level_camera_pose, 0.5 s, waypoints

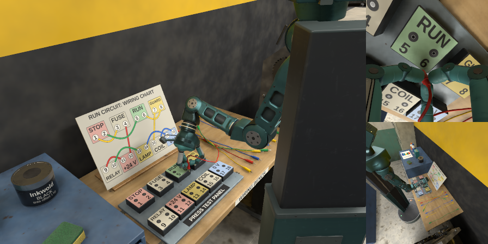R -10 698 904, 0 100 0, 52 0 85, 10, tips 0 -13 135, 10 6 134, -13 7 135. Base. Camera 757, -2 48 87, 100 4 0
R498674476500600500552500585010t500500500i500500500m500500500 B500500500

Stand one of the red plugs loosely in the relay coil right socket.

R495670477500600501552500585000t500504498i495498498m507496496
